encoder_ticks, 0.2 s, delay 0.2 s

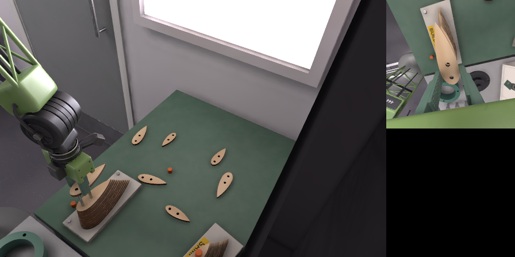R joints 18 23 129 0 27 -70, 601 -176 174, 0 0 -100, 79 -62 0, 37. Torso joints 605. Camera 816 -636 827, 11 71 -70, 99 -11 4
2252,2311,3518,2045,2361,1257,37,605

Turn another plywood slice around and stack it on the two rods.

2252,2329,3528,2045,2333,1257,35,605
